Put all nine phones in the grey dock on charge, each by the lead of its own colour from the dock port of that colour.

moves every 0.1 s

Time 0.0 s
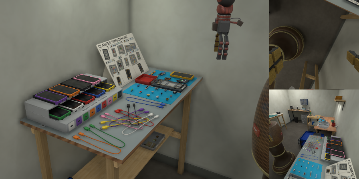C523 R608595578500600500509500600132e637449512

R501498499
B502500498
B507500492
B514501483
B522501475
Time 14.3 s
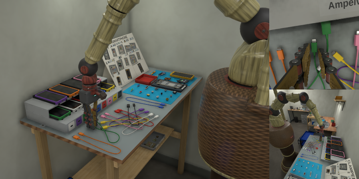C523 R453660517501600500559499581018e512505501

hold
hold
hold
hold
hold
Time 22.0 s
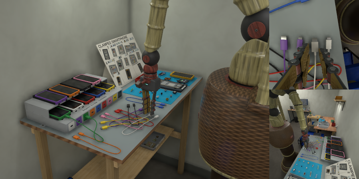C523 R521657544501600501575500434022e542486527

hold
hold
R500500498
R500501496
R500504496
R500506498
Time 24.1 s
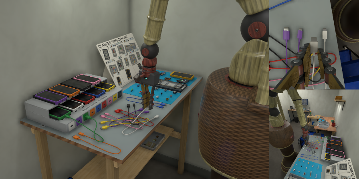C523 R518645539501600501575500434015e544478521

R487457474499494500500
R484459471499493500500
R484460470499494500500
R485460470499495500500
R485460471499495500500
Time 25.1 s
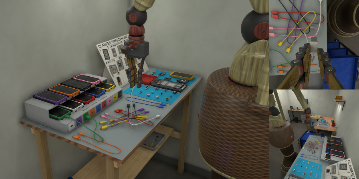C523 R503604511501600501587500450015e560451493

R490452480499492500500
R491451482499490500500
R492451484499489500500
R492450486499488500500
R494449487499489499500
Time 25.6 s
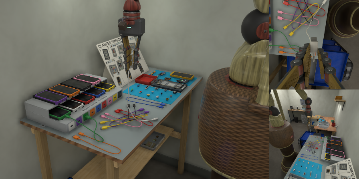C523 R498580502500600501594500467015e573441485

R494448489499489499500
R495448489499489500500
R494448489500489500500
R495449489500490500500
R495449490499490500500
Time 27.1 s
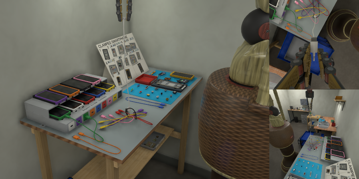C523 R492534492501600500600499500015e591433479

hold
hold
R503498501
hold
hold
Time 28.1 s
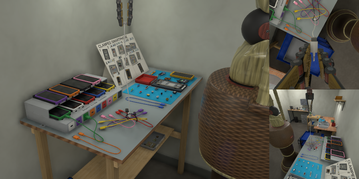C523 R493540494501600500600499500015e590433479

R506523521500499500500
R509513528500493501500
R512504533501486501500
R512497535501484501500
R512495535501486500500
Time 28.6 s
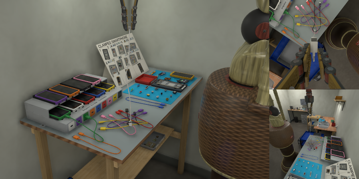C523 R497544509500600500598500518015e590434482

R511494535501486499500
R510492535501484499500
R511488533500482500500
R511482530500481500500
R512476525501480500500
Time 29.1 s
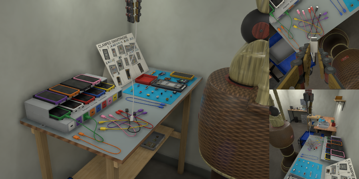C523 R501539525501600500589500546015e591433485

R510473521501481500500
R508476516501484500500
R506483512500487500500
R503491506
hold
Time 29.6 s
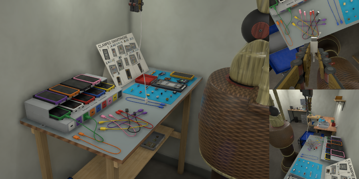C523 R504531531500600500577500564015e593432485

hold
R502498500500500500500
hold
hold
hold
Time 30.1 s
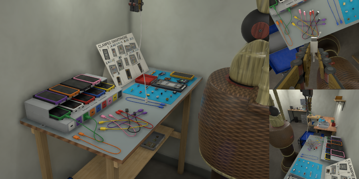C523 R504531531501600500577499564015e593432485

R502499501
hold
hold
hold
hold
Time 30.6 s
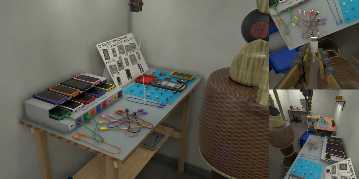C523 R504531531501600500577499564015e593432485

hold
hold
hold
hold
hold
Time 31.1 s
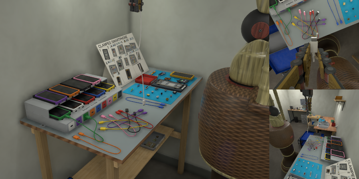C523 R504531531501600500577499564015e593432485

hold
hold
hold
hold
hold
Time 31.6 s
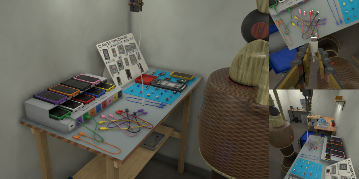C523 R504531531501600500577499564015e593432485

hold
hold
hold
hold
hold
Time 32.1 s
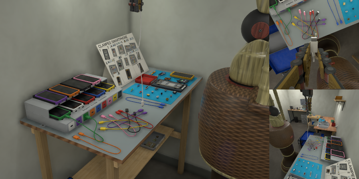C523 R504531531501600500577499564015e593432485

hold
hold
hold
hold
hold
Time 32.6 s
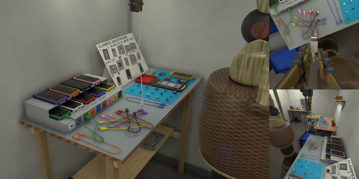C523 R504531531501600500577499564015e593432485

hold
hold
hold
hold
hold
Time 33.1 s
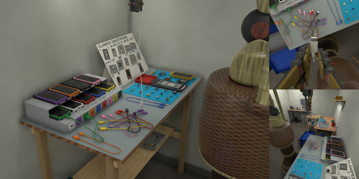C523 R504531531501600500577499564015e593432485

hold
hold
hold
R496502490500491500500
R490505480500482500500
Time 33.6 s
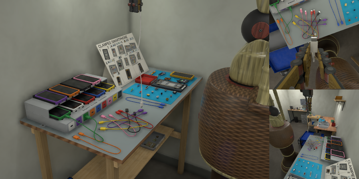C523 R503532529501600500572499570015e593432485

R485508472500475500500
R483509469500473500500
R483510468500472500500
R483510468499471501500
R484510469499471501500
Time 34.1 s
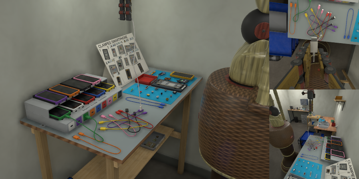C523 R493537513501600501531499595015e588433483

R484510469499472501500
R483510469499472500500
R483510469499472500500
R484514470499474500500
R485517473499477501500
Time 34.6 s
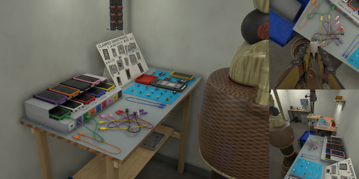C523 R484544497501600501484499599015e581435481

R487523477
R488527480499499501500
R489531483500505501500
R490531485500506501500
R491532486500506501500
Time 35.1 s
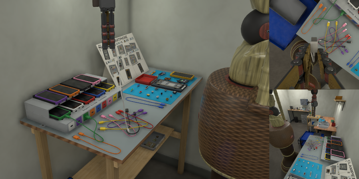C523 R477559488501600501483499598015e570439480

R491532486499506501500
R490532486500506500500
R490532487500506500500
R490533487500505501500
R490533489499505501500
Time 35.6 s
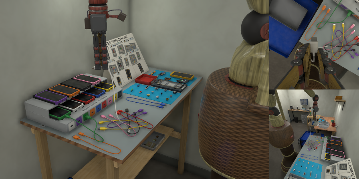C523 R471577481501600501492499600015e558446478

R489533492499505501500
R488533496500506501500
R487534499500507501500
R486533503500508502500
R486533507500509503500
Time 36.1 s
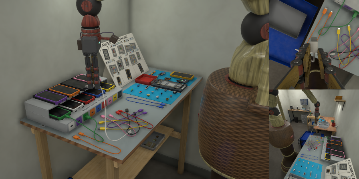C523 R463595480500600501504499600015e545456477

R486531510501509503500
R486530513501510503500
R485529516501510503500
R485529518501509503500
R485529518501508503500
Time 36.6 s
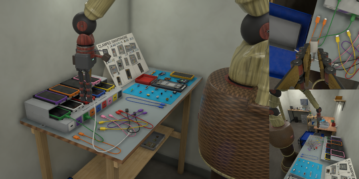C523 R455611487497600502521499598015e534466480

R485529518501508503500
R485528518500509503500
R485528518500509503500
R485528518501509503500
R486529517501511503500
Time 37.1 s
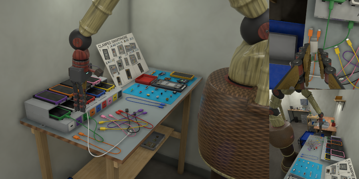C523 R446627495493600504536499593015e524479485

R486529517501512503500
R488531515501509502500
R490532513501504502500
R493534509
R496535506500500501500
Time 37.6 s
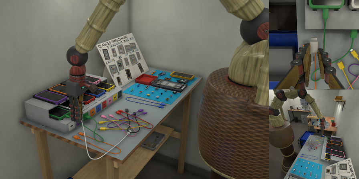C523 R440644502492600505545499589015e515493488

R498535503
R500532503
R502521506
R502510510
R502501508
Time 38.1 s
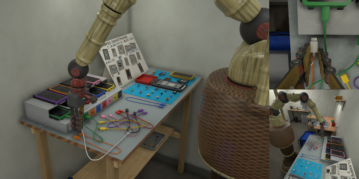C523 R440656505491599505545499589015e511504491

hold
R502499500
hold
hold
hold
hold
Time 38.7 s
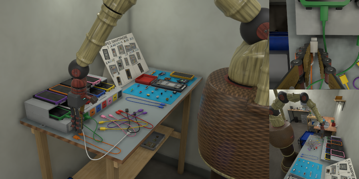C523 R440656505491599505545499589015e511504491

R501497501
hold
hold
R501498500
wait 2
R500498501
R498498502500500499500
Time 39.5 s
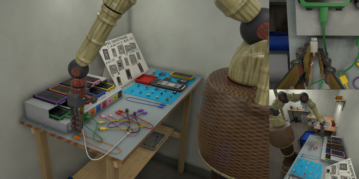C523 R440656505491599505545499589015e511504491

R497498503
R496498503
R495497504500500501500
R493496505
R489495507501500502500
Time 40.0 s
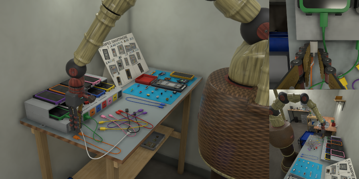C523 R438656506493600505545499589015e510506492

R487494508501500503500
R487493508
R488493508
R487493508502500504500
hold
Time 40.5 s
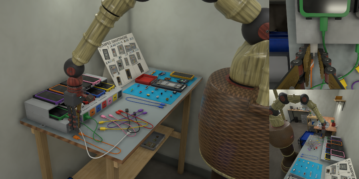C523 R437656507494600505545499589015e509508492

hold
R495495503501500503500
R502497500500500502510
R504497499500500501505
R504497499
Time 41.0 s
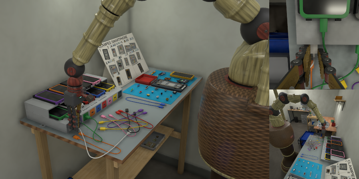C523 R436656507493600504545499589015e509507492

hold
hold
hold
hold
R501493500
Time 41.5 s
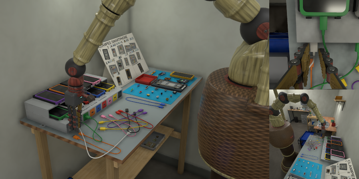C523 R437656507492600505545499589020e510506492

R502486500
R504475499
R509470499500501500494
R517475496499507500500
R525486494499515499500
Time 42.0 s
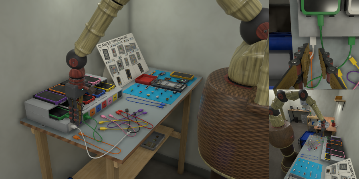C523 R440646506492600505548500588020e514497491

R529497492498525499500
R530502492498532499500
R535506490498535499500
R541508489498536499500
R543508488498536499500
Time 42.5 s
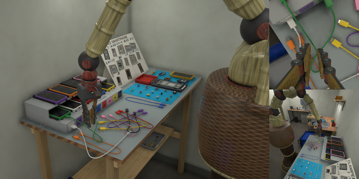C523 R456648501496600505586501551014e518491489

R544509488497537499500
R544509488497537499500
R543509488497537499500
R538507489498536499500
R534507491498535498500
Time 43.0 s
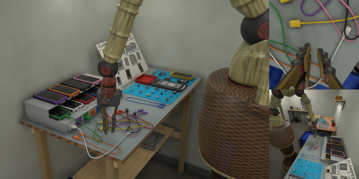C523 R477653495499600502599501489014e523489487

R528506492498530499500
R523505494498523499500
R519505495499513500500
R516505496
R511503498
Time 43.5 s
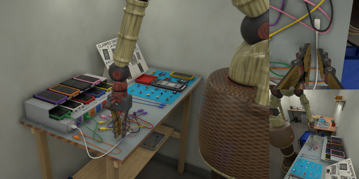C523 R488656492501600500590500456014e524489487

hold
hold
hold
R501504500500501499500
R501509500
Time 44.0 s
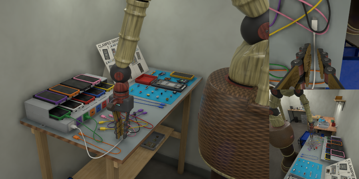C523 R488657492501600500590499456014e524489487

R501510500
R501506500500500501500
R501502500
R502501500500500500486
hold
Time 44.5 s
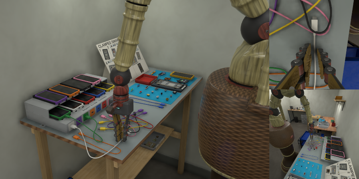C523 R488660491501600500590499456014e522492487

hold
hold
R502501500500500500500
hold
hold
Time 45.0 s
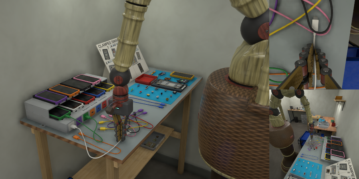C523 R488661492501600500590499456003e522492487

hold
hold
hold
R502498500
R499492496
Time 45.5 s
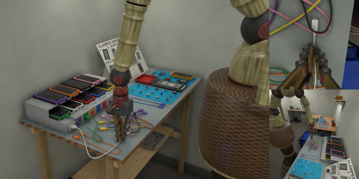C523 R488661491501600500590499456003e522492487

R494485491500498500500
R485486485500492500500
R481494483500486500500
R481503488499485500500
R485508494499488500500
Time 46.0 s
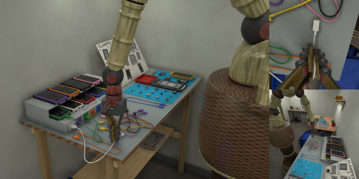C523 R481658485502600501595499470003e521492482

R493506500
R499502501500498501500
hold
hold
hold
